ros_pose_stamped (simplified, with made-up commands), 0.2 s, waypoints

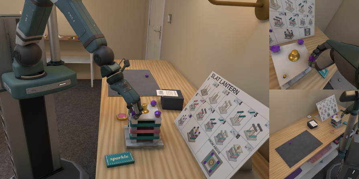R 572 196 151, -5 30 -95, 99 -10 -9, 17, tips 14 33 123, 22 65 125, 4 64 124. Base. Camera 1082 -292 545, -67 63 -39, 67 74 5
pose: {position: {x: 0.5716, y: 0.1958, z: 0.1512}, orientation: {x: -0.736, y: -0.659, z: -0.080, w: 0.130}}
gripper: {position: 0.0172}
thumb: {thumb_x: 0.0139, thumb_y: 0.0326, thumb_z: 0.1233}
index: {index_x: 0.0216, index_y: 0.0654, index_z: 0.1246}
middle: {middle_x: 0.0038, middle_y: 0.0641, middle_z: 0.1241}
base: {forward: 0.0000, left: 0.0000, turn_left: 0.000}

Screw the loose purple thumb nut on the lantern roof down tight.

pose: {position: {x: 0.5719, y: 0.1974, z: 0.1519}, orientation: {x: -0.689, y: -0.717, z: -0.032, w: 0.100}}
gripper: {position: 0.0043}
thumb: {thumb_x: 0.0143, thumb_y: 0.0316, thumb_z: 0.1234}
index: {index_x: 0.0215, index_y: 0.0667, index_z: 0.1246}
middle: {middle_x: 0.0038, middle_y: 0.0651, middle_z: 0.1242}
base: {forward: 0.0001, left: 0.0000, turn_left: -0.001}
